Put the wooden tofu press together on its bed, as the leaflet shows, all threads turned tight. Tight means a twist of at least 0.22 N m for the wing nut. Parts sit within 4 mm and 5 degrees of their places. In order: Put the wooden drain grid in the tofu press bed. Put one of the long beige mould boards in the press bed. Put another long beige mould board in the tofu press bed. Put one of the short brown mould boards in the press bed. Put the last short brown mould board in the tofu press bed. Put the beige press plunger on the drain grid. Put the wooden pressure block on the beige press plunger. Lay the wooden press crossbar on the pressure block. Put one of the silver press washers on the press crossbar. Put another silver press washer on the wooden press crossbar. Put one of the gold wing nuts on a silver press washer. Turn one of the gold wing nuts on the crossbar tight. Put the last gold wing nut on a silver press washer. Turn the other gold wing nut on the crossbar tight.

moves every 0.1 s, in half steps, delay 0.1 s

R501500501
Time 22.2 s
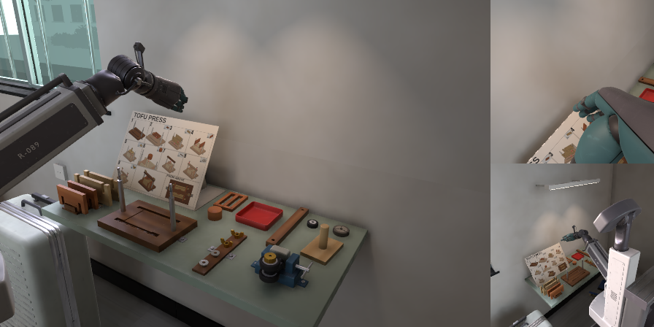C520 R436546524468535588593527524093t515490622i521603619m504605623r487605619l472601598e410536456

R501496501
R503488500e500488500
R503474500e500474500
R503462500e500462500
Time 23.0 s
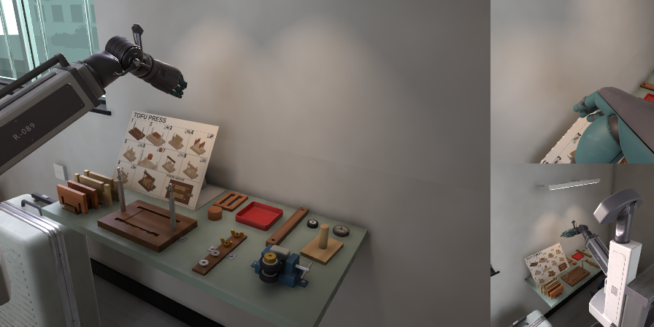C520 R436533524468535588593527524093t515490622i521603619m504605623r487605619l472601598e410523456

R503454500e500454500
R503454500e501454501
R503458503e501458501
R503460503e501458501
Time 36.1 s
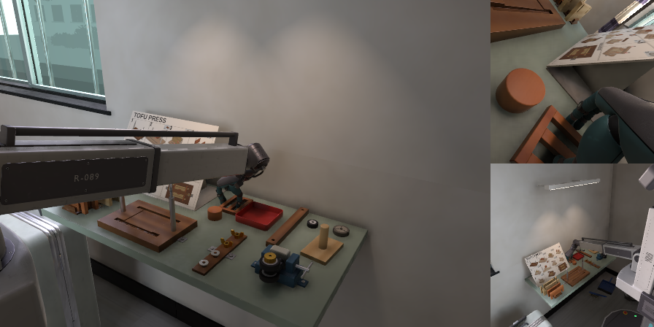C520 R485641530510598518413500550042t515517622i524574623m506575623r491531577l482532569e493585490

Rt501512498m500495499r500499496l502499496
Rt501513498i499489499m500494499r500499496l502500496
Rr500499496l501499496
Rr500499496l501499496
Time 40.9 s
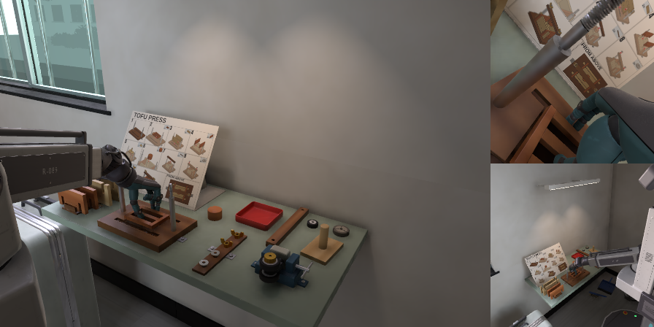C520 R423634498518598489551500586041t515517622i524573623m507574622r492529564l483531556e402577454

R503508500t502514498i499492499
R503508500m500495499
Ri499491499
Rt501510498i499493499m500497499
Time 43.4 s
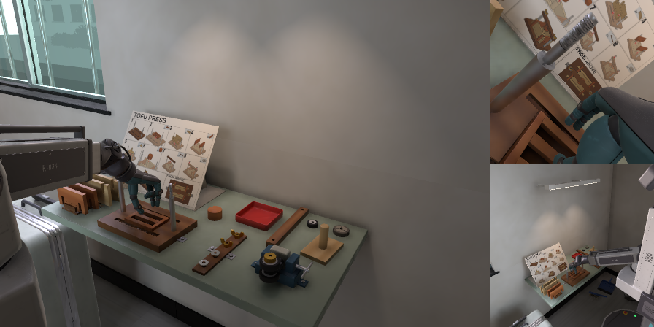C520 R423624498518598490551500586036t515521622i524571623m507572623r492531578l482532570e402568453

R486390511t500504500m500495500
R471394519497500497500t500504500
R453402532496500493500t500502499i500497499m499498500r500500499
R437414541495500491500t501508498i499496499m499497499r500500497l501500498
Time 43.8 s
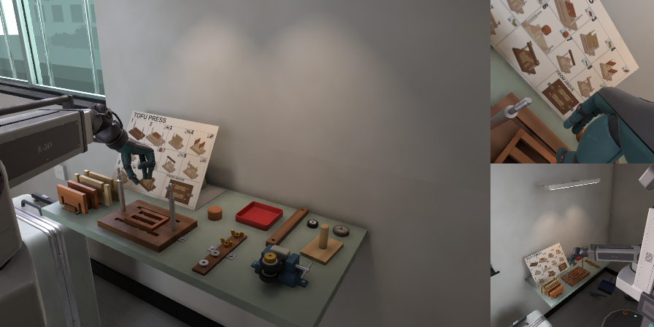C520 R416601502521597488551500586025t515527622i524566623m507568623r492531579l482532570e396550458

R424430548493500490500t500502500i500501500m500499500r500500499l500500501
R414446555493500490500t500503499i500499500m500498500r500500499l501500500
R407470559492500489500t500505498i500498499m500497499r500499497l501499498
R403494560492500489500t500499500i500501500m500500501r499500500l500500501
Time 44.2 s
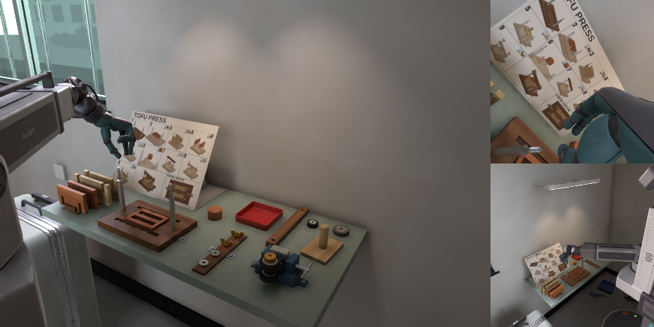C520 R395588515530594482552500586016t515533620i523563622m506565622r492531577l482532569e377541472

R406522558492498489500t500497501
R411544555493498490500m500502501r500501501
R417560552495500491500
R423570549495500491500
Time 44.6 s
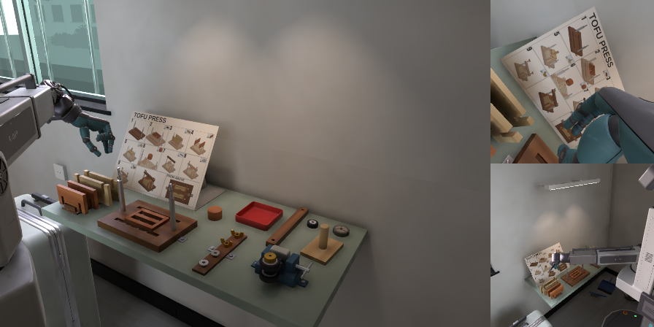C520 R377597526537590477551500586022t515529622i523566623m506566623r491532578l482532570e356549488

R428574544495500491500
R437572538496500493500
R460564525
R486552511499498499500
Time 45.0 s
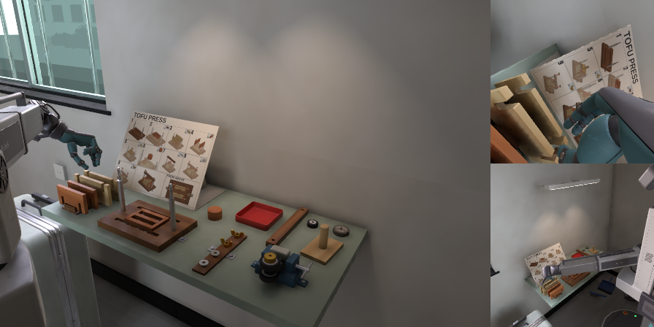C520 R364613534542587474551500586022t515529622i523566623m506567623r492532578l482532571e342564498

R499528504
R501508501501500501500
hold
hold
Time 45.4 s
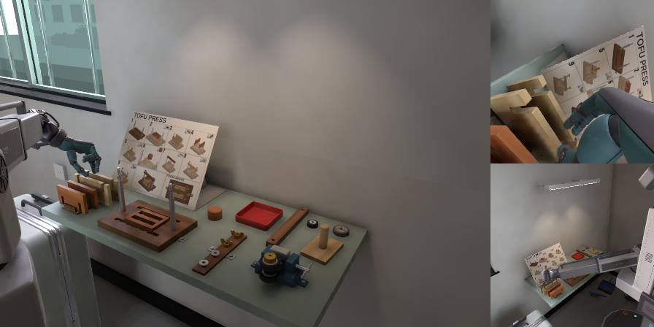C520 R363616534542587475551500586022t515529622i523566623m506567623r492532578l482532571e341567498

R503510500
R503524500
R503530500
R503530497
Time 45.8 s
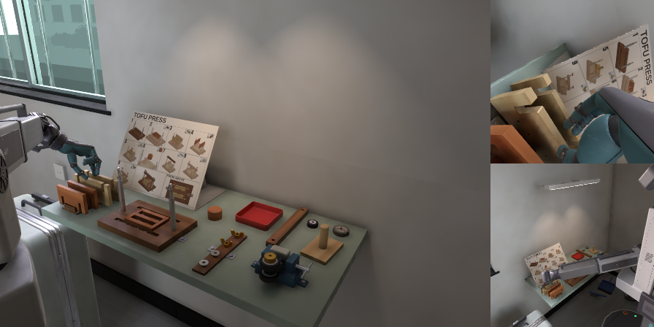C520 R364622534542587475551500586022t515529622i523566623m506567623r492532578l482532571e341571498

R503528497
R503524500
R503514500
hold
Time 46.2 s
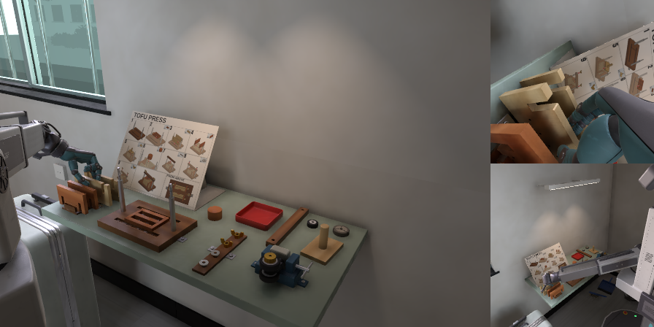C520 R364626534542587475551500586022t515529622i523566623m506566623r492532578l482532571e341575498

hold
Rt500502500i500499500m500498500
Rt500505500i500496500m500495500
Rm500495500
Rt500504500i500495500m500495500
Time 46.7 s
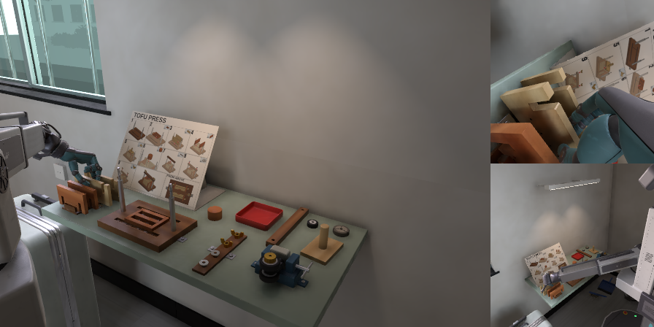C520 R364626534542587475551500586015t515532622i524563623m506563623r492532578l482532571e341575498

Rt500504500i500495499m500495500
Rt500504500i500495499m500495500
Rm500494500
Rt499500500i500503501m500499500
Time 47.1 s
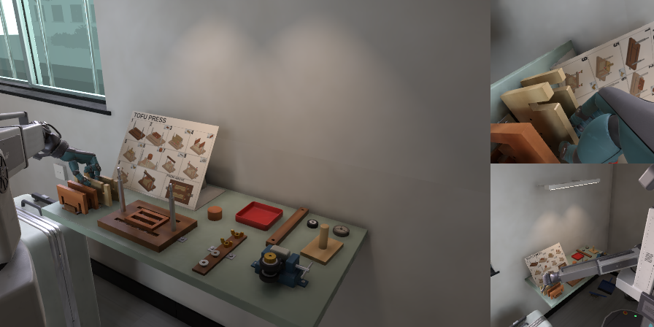C520 R364626534542587475551500586009t515534622i524559622m506558624r492532578l482532571e341575498

Rt500505498i500501500m500497498r500499499l501500499
Rt501510496i499498500m500496497r500499496l501500497
Rt501513495i499495499m500493496l502499496
Rt501511496r500499496l502499496
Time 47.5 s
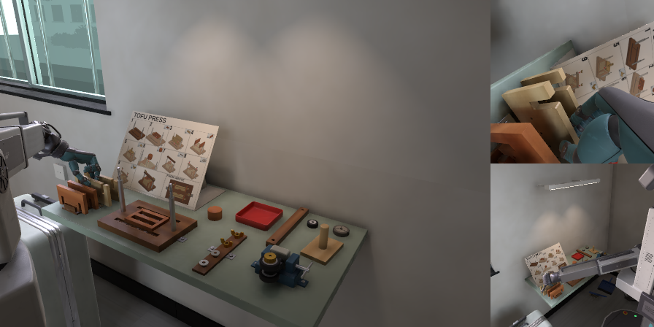C520 R364626534542587475551500586008t515536621i523560622m507559623r492531576l482532568e341575498

Rt501511496m499492497r500499496l502500496
Rr500499496l501499496
Rr500499496l501499496
R501494501r500499496l501499496
R501468501r500499496
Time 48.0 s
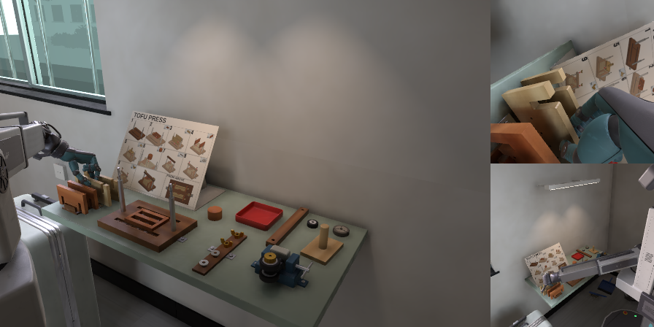C520 R364626534542587475551500586007t515536622i523559622m506558623r492530571l483530562e341575498

R503438500r500499496l501500497
R513408499r500499496
R528392498
R555398497r500500496l500501499
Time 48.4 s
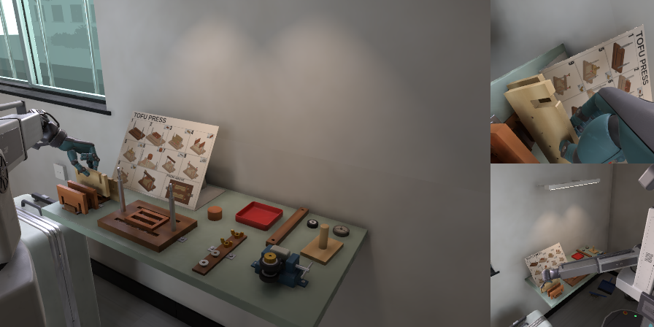C520 R365610534542587475551500586007t516536622i523559622m506558623r492528567l484530558e343559497

R581414495
R601436489
R611458482
R614482471
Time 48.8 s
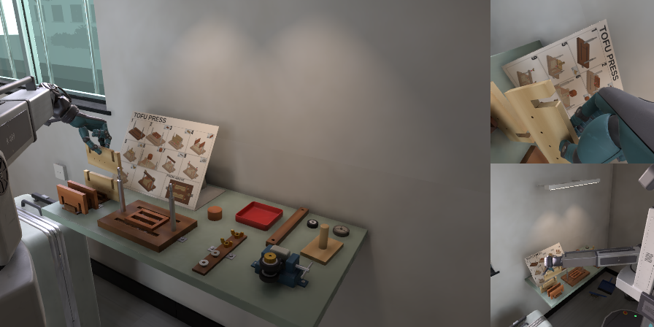C520 R383593532542587475551500586007t516536622i523559622m506558623r492528565l483531557e361546494

R613502461
R603524448
R593542438
R588552432
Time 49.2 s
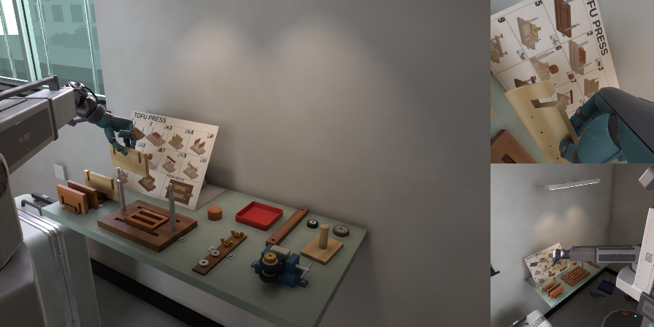C520 R406596522542587475551500586007t516536622i523559622m506558623r492528565l483531557e380550482

R583556431
R578560434
R569560442
R547556463
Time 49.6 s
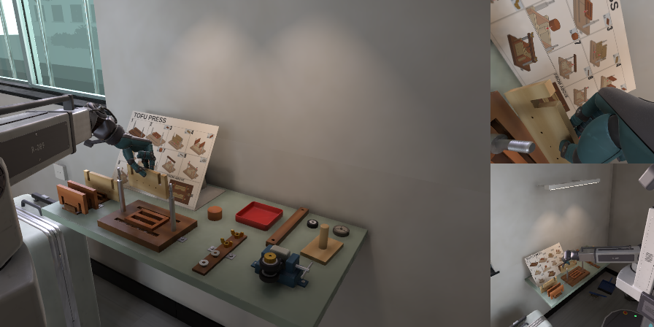C520 R424609507542587475551500586007t516536622i523559622m506558623r492528565l483531557e394561468

R523550483
R507530496
Rt499511496r500500498
hold
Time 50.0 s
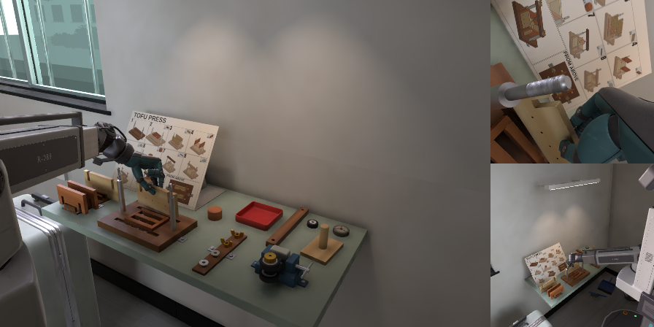C520 R428617503542587475551500586007t516536622i523559622m506558623r492528565l483531557e397567466

hold
Rl501500503
Rt500511496
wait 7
R503502500500496500500
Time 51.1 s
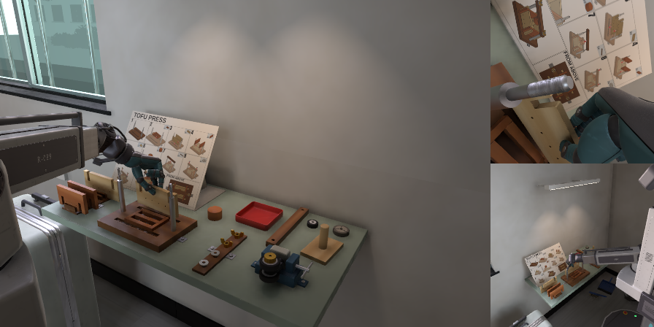C520 R428617503542587475551500586007t515536622i523559622m506558623r493528565l483531558e396567466

R503506500501492501500
R503506500500492503500
R504504499500492503500
R503502500
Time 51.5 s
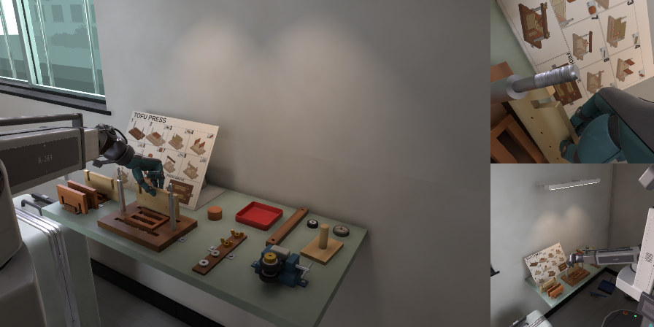C520 R429619503543588478545501589007t515536622i523559622m506558623r493528565l483531558e398567464

R503502500
R501504501
R501508501
R503508500
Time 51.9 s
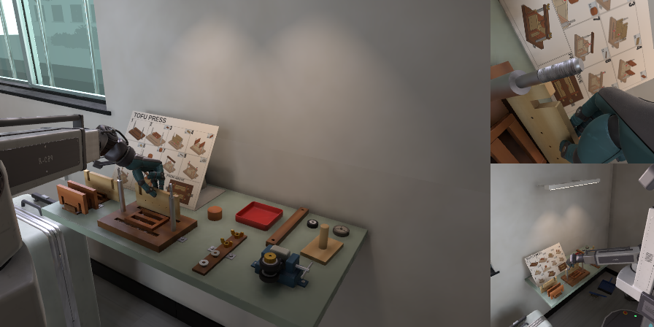C520 R429620503543588478545500589007t515536622i523559622m506558623r493528565l483531558e398568464

R503508500
hold
hold
hold
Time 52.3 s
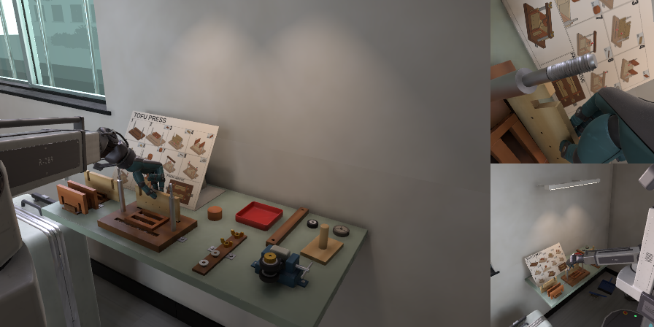C520 R429621503543588478545500589007t515536622i523559622m506558623r493528565l483531558e398569464

R501500499
R501502499
R500508500
R501512501
R503512500
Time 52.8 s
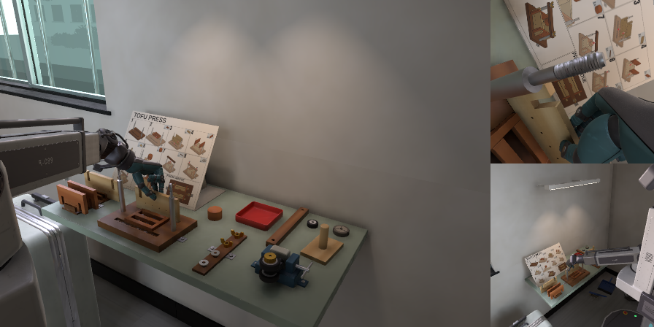C520 R428623503543588478545500589007t515536622i523559622m506558623r493528565l483531558e398571464

R503512500
hold
R503502500
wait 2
Rt498494500i500502501m501502500l499500503
Ri499502500
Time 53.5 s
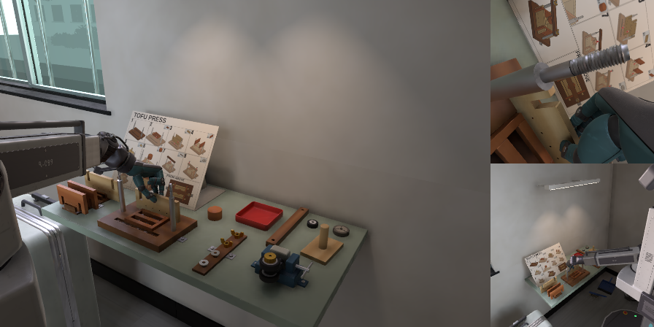C520 R428624503543588478545500589007t515536622i523559622m506558623r493528565l483531558e398572464

Rt499493500m501502500
Rt499493500i500502500m500502500
Rt499494500i500502500m499503500l501500501
Rt499497500i500503500
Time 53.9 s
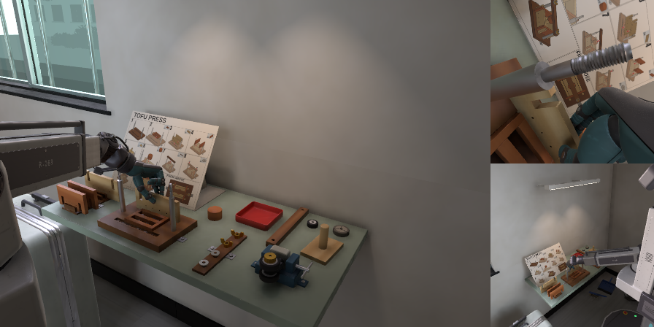C520 R428624503543588478545500589018t513528622i522561622m507560623r493528564l482530560e398572464

Rt499499500i499504501m499503500
Ri499505501
Rm499502499
Ri499502500m499502500
